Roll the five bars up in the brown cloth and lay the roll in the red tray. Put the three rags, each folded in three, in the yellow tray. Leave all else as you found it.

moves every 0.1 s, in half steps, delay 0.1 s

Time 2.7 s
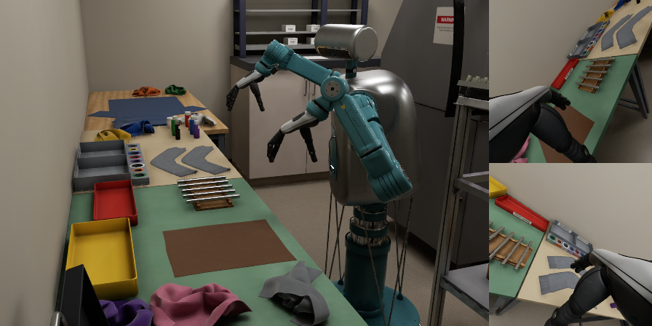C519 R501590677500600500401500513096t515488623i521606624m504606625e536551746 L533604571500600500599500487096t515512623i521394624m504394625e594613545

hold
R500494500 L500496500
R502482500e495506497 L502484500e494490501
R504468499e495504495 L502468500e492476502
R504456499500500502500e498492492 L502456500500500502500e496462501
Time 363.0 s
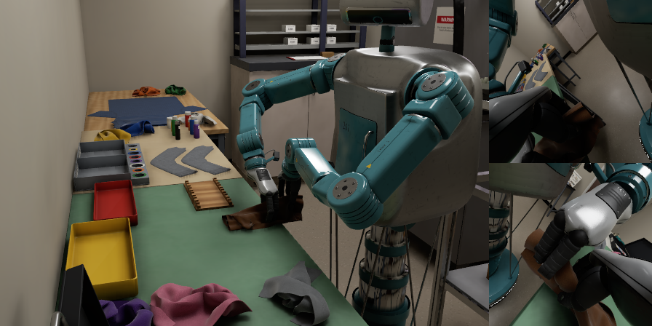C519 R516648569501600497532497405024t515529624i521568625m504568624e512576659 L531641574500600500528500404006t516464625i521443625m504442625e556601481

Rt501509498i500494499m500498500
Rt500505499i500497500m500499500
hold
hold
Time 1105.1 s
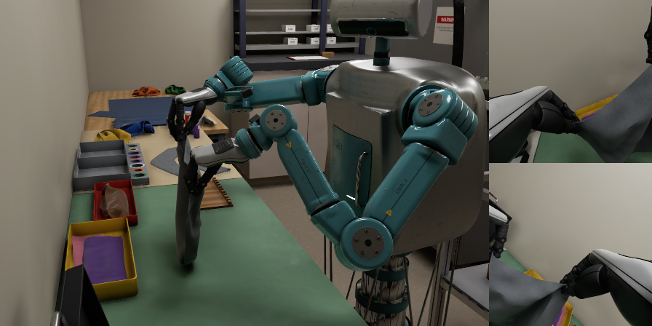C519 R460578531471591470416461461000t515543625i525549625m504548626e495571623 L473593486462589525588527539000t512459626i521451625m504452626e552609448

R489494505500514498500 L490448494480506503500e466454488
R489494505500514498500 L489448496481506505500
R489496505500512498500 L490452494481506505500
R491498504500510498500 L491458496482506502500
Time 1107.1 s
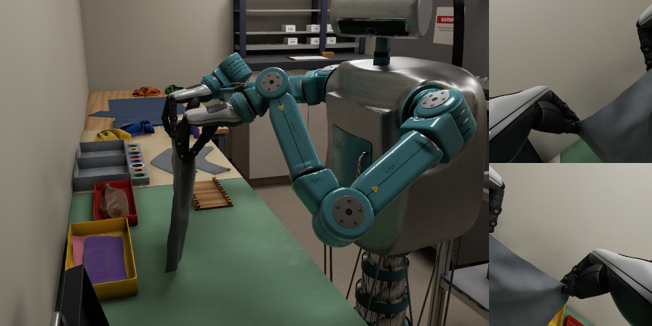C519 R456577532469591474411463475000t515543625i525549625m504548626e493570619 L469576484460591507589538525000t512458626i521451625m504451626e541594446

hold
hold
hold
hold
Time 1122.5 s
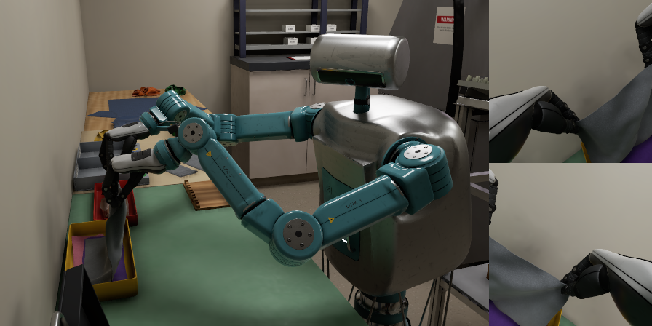C519 R416600534469591474411463475000t515543625i525549625m504548626e483595613 L431600485459591507589538525000t512458626i521451625m504451626e522609454

L500502500
R500502498e496506499 L500502500e496506499
hold
hold
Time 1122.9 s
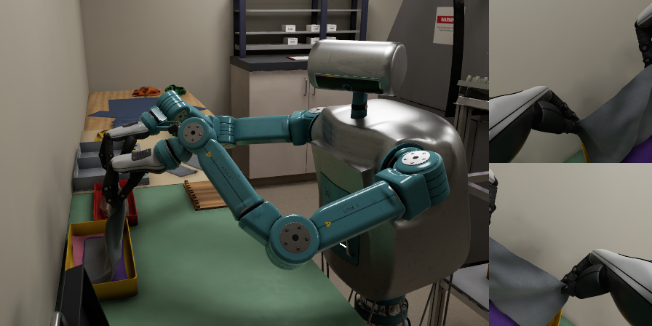C519 R416600534469591474411463475000t515543625i525549625m504548626e482597613 L431601485459591507589538525000t512458626i521451625m504451626e520610453

R500500500
hold
hold
hold
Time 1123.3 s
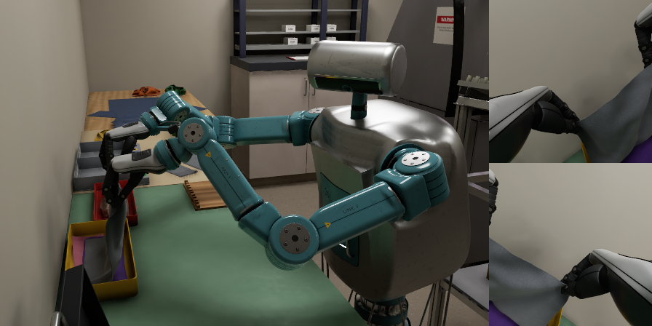C519 R416600534469591474411463475000t515543625i525549625m504548626e482597612 L431601485459591507589538525000t512458626i521451625m504451626e520611453

L500500500
hold
hold
hold
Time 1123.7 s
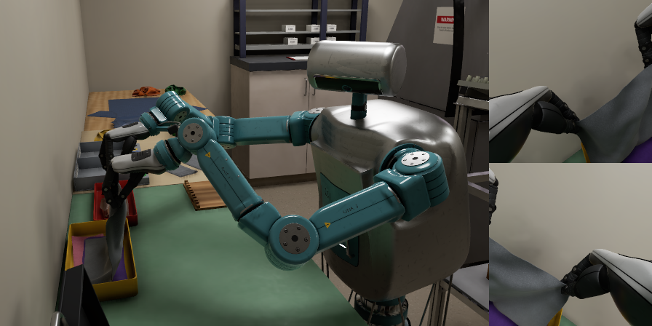C519 R415601534469591474411463475000t515543625i525549625m504548626e482597612 L431601485460591507589538525000t512458626i521451625m504451626e520611453

hold
hold
hold
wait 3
Le501494494
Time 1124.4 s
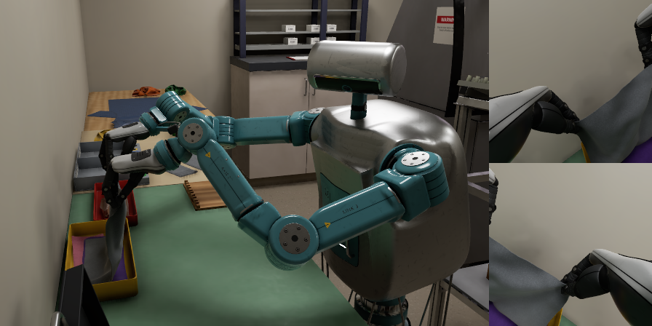C519 R415601534469591474411463475000t515543625i525549625m504548626e482597612 L431601485459591507589538525000t512458626i521451625m504451626e520611453

Le503478477
L500500500e505462462
R500500500 Le506452457
Le507450461
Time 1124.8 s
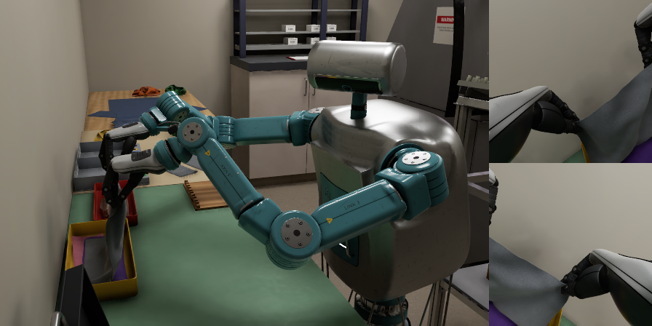C519 R415601534469591474411463475000t515543625i525549625m504548626e482597612 L431601485459591507589538525000t512458626i521451625m504451626e520606449

Le508448465
Le509446469
Le510446473
hold
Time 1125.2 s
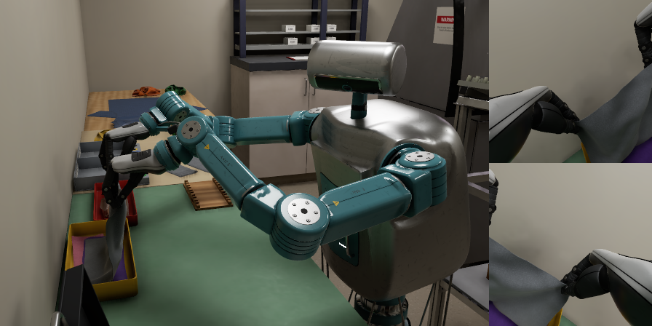C519 R415601534469591474411463475000t515543625i525549625m504548626e482597612 L431601485459591507589538525000t512458626i521451625m504451626e522595441

hold
hold
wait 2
L500502500
R500502500 L500504500
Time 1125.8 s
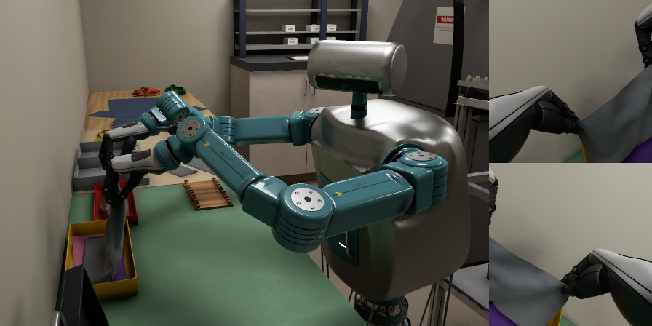C519 R415601534469592474411463475000t515543625i525549625m504548626e482597612 L431601485459591507589538525000t512458626i521451625m504451626e523591440

R500504500 L500508500
R500506500 L498510500
R494508499 L491512498
R487510497 L486512495
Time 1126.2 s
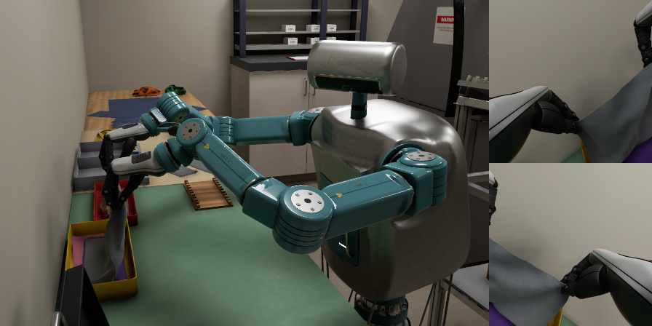C519 R415601534469592474411463475000t515543625i525549625m504548626e482597613 L431602485460591507589538525000t512458626i521451625m504451626e523592440

R484512494 L482514494
R482514494 L478514493
R482516494 L478514493e496498507
R480518494 L478516493
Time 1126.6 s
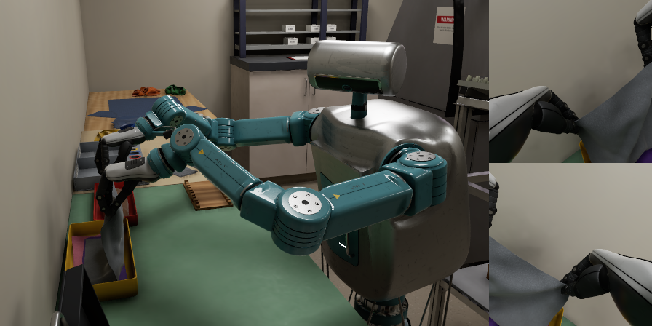C519 R412604533469592474411463475000t515543625i525549625m504548626e482598611 L427605484460591507589538525000t512458626i521451625m504451626e522593441

R480518494 L480516493
R482518494 L480520493
R482520494 L478520493
R480520494 L478520493
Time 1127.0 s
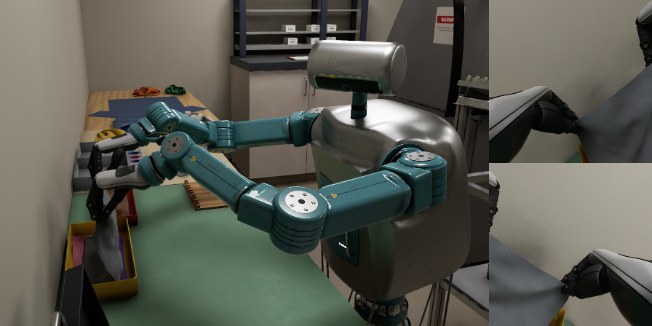C519 R408608532469592474411463475000t515543625i525549625m504548626e481600608 L422609482460591507589538525000t512458626i521451625m504451626e521594443

R480520493 L478518495
R480518493 L478518495
R478518495 L478518493
R478518495 L478518493
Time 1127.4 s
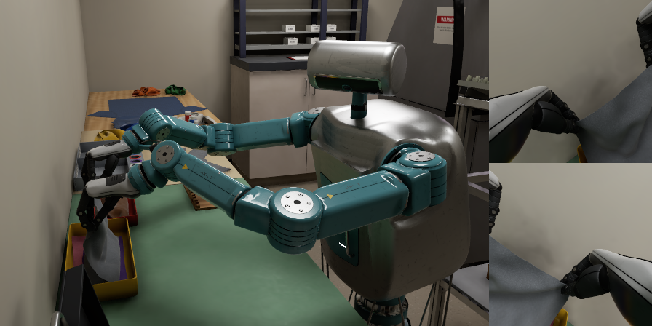C519 R404612530470592474411463475000t515543625i525549625m504548626e481601605 L418613481460591507589538525000t512458626i521451625m504451626e520595446

R480520494 L480518494
R480520494 L482518494
R482518494 L482516494
R482516494 L482516494
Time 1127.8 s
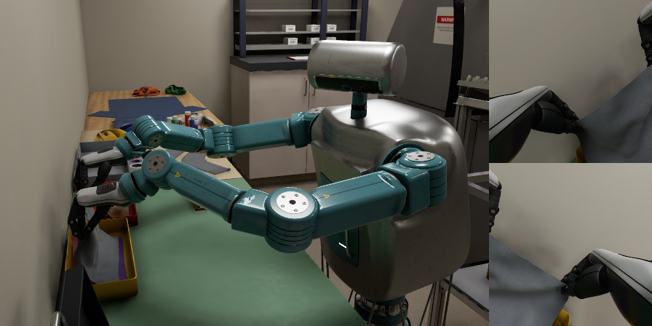C519 R399616529469592474411463475000t515543625i525549625m504548626e481602602 L413617480460591507589538525000t512458626i521451625m504451626e519596449

R485514495 L484514494
R488512495 L486512495
R491508496 L491508496
hold
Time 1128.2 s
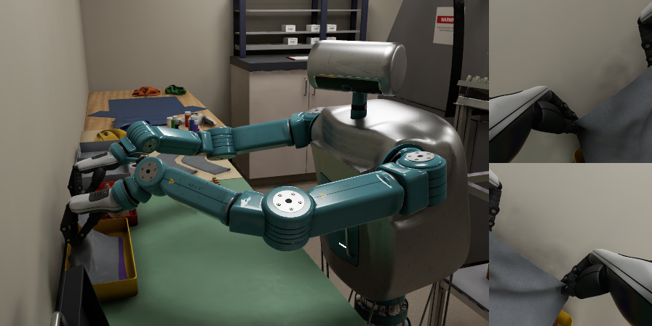C519 R396619528469592474411463475000t515543625i525549625m504548626e481602599 L410620478460591507589538525000t512458626i521451625m504451626e517597452

R498500500 L498500500
hold
L500500500
hold
